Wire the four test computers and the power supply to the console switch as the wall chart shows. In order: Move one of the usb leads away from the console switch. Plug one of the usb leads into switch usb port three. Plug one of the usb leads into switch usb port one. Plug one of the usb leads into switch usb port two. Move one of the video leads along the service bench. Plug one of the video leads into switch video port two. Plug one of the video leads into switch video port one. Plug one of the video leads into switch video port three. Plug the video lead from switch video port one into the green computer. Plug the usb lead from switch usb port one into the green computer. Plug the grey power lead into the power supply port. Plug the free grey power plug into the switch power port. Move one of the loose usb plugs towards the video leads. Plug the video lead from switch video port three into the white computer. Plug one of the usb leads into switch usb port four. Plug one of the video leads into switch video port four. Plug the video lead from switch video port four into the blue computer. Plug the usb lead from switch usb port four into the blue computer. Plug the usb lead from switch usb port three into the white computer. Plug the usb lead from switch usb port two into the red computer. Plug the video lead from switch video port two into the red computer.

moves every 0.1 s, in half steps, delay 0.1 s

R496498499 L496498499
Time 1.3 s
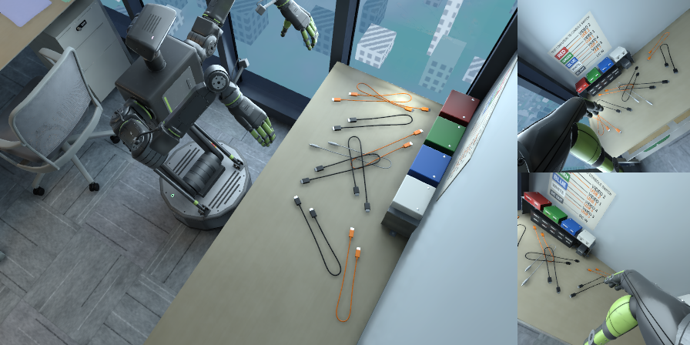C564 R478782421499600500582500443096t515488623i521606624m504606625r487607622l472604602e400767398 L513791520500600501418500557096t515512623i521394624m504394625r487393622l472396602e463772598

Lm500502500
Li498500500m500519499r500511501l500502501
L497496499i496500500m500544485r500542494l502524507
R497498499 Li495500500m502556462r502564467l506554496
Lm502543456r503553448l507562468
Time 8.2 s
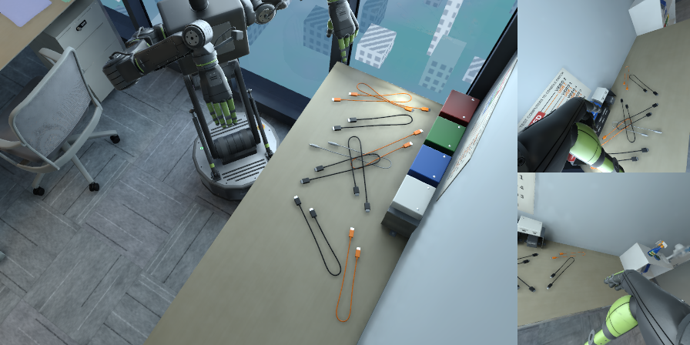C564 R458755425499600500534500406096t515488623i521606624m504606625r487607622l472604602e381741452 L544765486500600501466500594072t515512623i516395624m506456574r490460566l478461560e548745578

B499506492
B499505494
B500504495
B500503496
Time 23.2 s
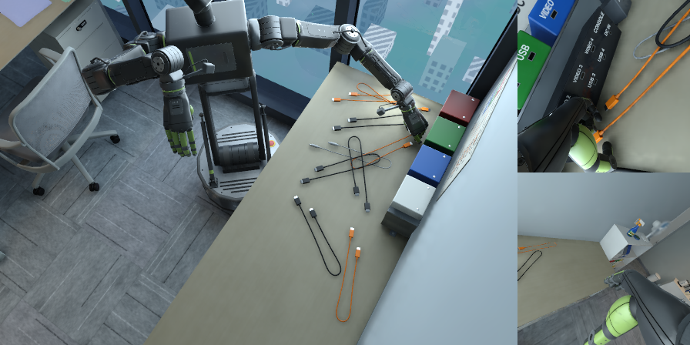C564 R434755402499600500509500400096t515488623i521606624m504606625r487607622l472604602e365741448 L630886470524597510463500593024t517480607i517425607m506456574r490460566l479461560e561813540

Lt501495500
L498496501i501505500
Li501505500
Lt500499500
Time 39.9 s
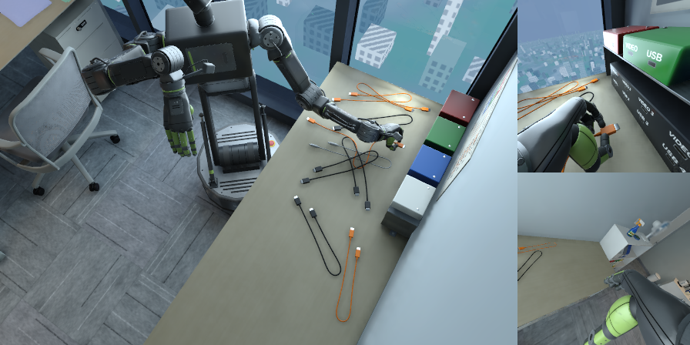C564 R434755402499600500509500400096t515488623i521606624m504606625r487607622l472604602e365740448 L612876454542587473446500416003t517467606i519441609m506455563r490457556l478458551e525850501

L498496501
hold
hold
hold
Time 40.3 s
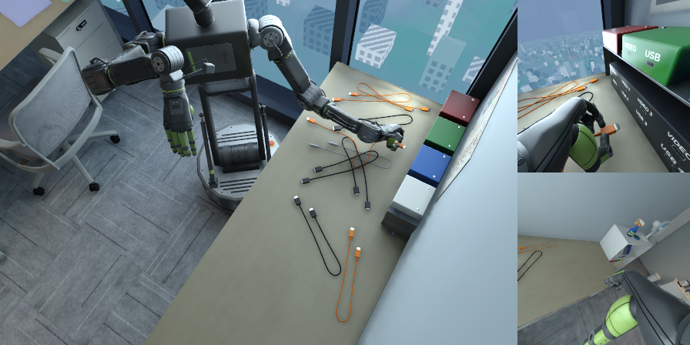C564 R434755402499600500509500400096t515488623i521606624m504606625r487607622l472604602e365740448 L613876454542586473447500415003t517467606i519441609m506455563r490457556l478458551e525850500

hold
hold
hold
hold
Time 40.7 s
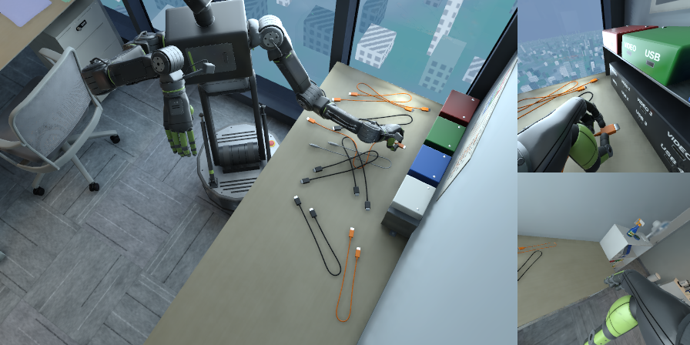C564 R434755402499600500509500400096t515488623i521606624m504606625r487607622l472604602e365740448 L613876454542587473447500415003t517466606i519441609m506455563r490457556l478458551e525850500

hold
hold
L513502495t503484491i503519486
L527508486502500499500
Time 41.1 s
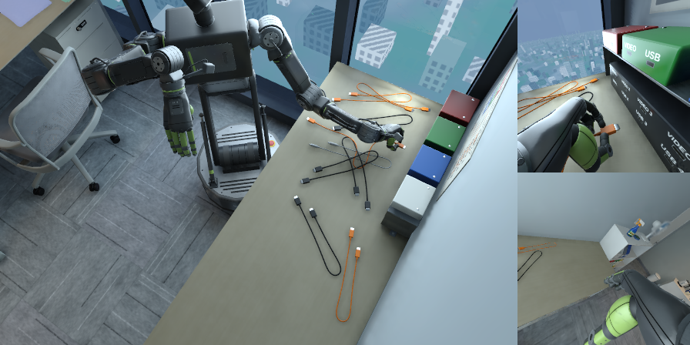C564 R434755402499600500509500400096t515488623i521606624m504606625r487607622l472604602e365740448 L613876454542587473447500415003t517466606i519441609m506455563r490457556l478458551e525850500

L534508482
L532504483
L525500487499498498500
L517498490
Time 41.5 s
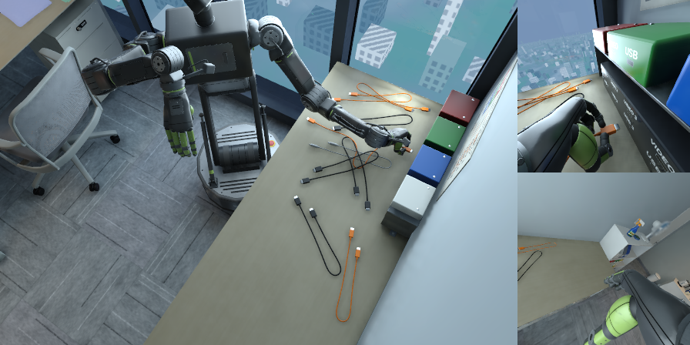C564 R434755402499600500509500400096t515488623i521606624m504606625r487607622l472604602e365740448 L620878450543587474447501415003t518466605i519441609m506455563r490457556l478458551e530845496

L512496493
L509496495
Lt503484493i503519486
L500496500
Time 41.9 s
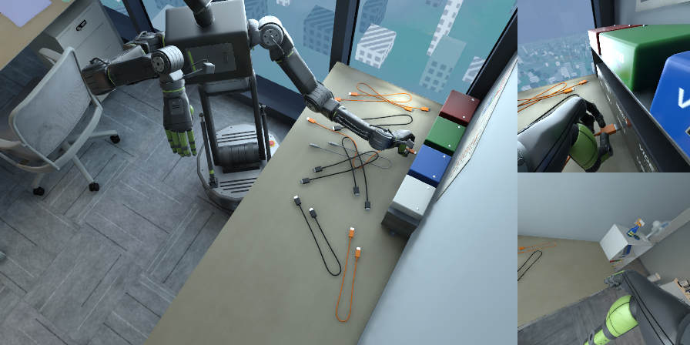C564 R434755402499600500509500400096t515488623i521606624m504606625r487607622l472604602e365740448 L623878448544586474447501415002t518466605i519441609m506455563r490457556l478458551e533842493

hold
hold
hold
hold
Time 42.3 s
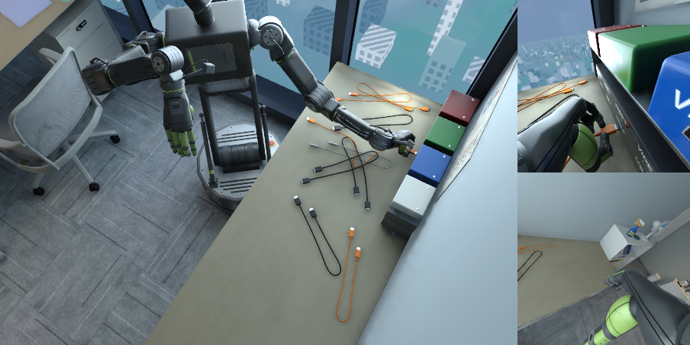C564 R434755402499600500509500400096t515488623i521606624m504606625r487607622l472604602e365740448 L624878448544586474447501415003t518466606i519441609m506455563r490457556l478458551e533842492

L497496499511500496500
L497496499523500491500
L501494497516500493500
L502496499
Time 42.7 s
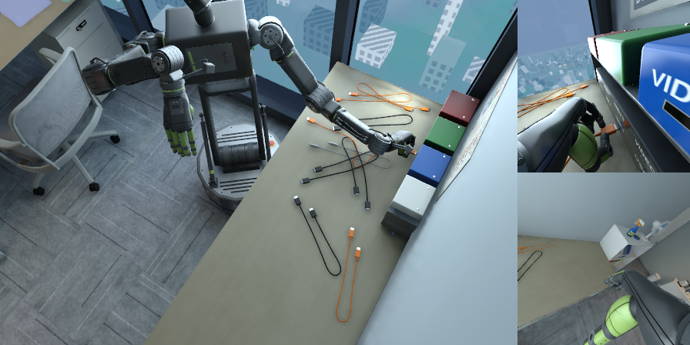C564 R434755402499600500509500400096t515488623i521606624m504606625r487607622l472604602e365740448 L624878448547587483448512416003t518466606i519441609m506455563r490457556l478458551e533840491

L503496498
hold
hold
L503496501
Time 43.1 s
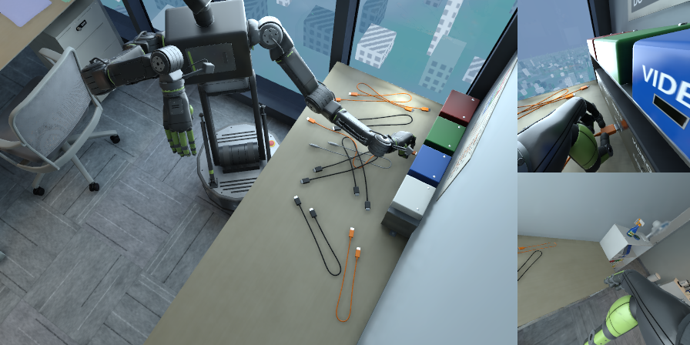C564 R433755402499600500509500400096t515488623i521606624m504606625r487607622l472604602e365740448 L624878448547587484448512416003t518466606i519441609m506455563r490457556l478458551e534839490

hold
hold
hold
L502496499500498500500t504481490i505522483
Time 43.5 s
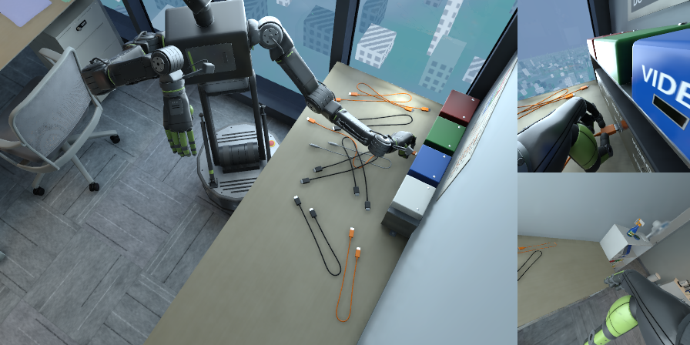C564 R433755402499600500509500400096t515488623i521606624m504606625r487607622l472604602e365740448 L624878448547587484448512416003t518466606i519441609m506455563r490457556l478458551e534839490

L503496498501496497500t504478488i505524480
L504494495499494498500
L508494493499492498500t505477487i506524480
L511494491499490498500
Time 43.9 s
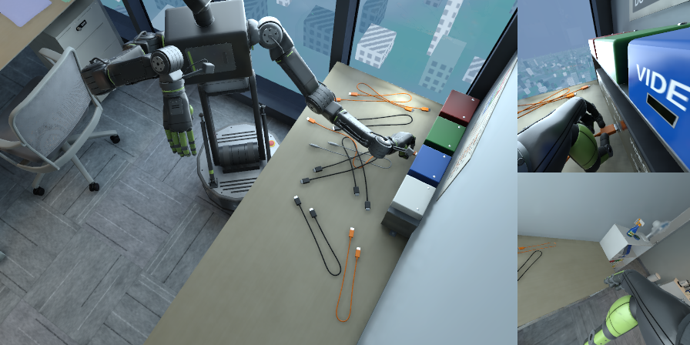C564 R433755402499600500509500400096t515488623i521606624m504606625r487607622l472604602e365740448 L624878447548586485451513414003t517467606i518441609m506455563r490457556l478458551e534838488

L514496492499490498500
L515494491497492499500
L515494494
L515494494499498498500
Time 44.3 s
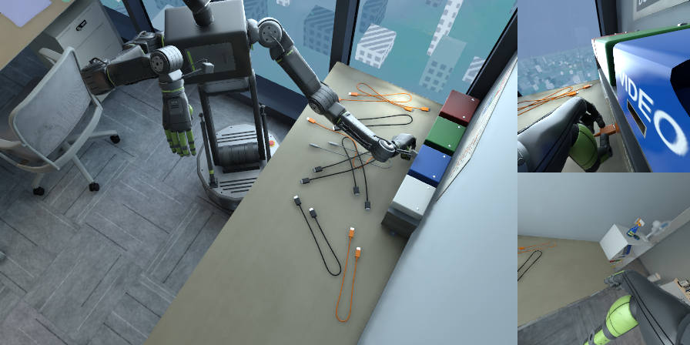C564 R433755402499600500510500400096t515488623i521606624m504606625r487607622l472604602e366740448 L626878446549586489457513411003t517467606i518441609m506455563r490457556l478458551e537832483

L515496491t505477485i506524482
L514496489
L511496491497502499500
hold
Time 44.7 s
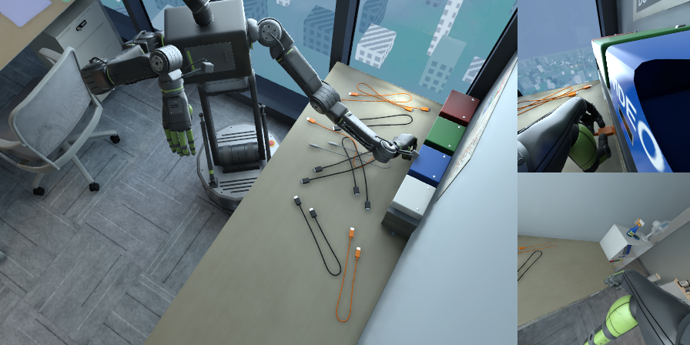C564 R433755402500600500510500400096t515488623i521606624m504606625r487607622l472604602e366741447 L627878446550586489458513410003t514466605i518440609m506455563r490457556l478458551e538828481

hold
hold
hold
hold
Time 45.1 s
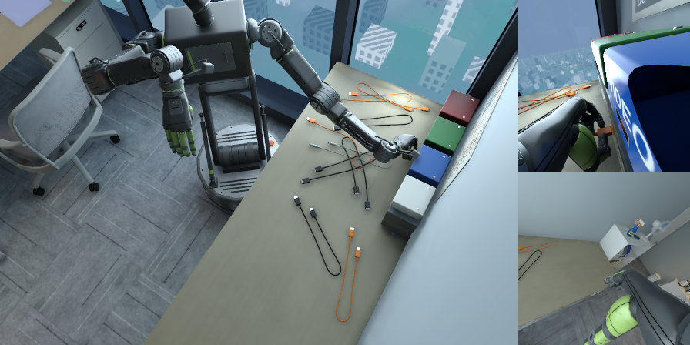C564 R433755402499600500510500400096t515488623i521606624m504606625r487607622l472604602e366741447 L627878445550586489458513410002t515465605i518440610m506455563r490457556l478458551e538829481

L503498498t505480489i506523483
L500498500t502491496i502512494
L498498501t500501500i500499500
Lt500503501i500497500
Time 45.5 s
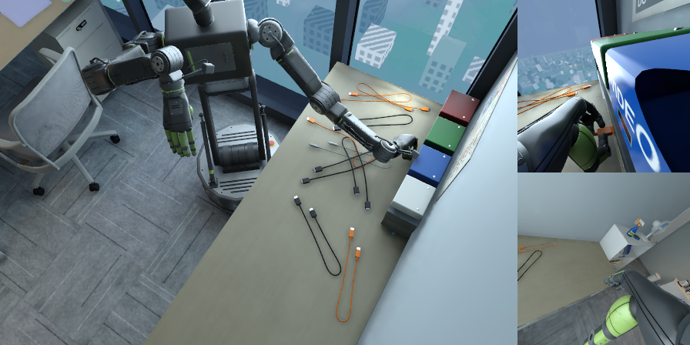C564 R433755402499600500509500400096t515488623i521606624m504606625r487607622l472604602e366741448 L627877445550586488457513410002t515465605i518440610m506455563r490457556l478458551e538830481

Lt500505501i500495500
Lt500509499i499488498m500501504r500501502l500501501
L495490503t501508500m500501506r500502506l501502505
L489482504498500501500i499495498m500500507r500502504l500502504
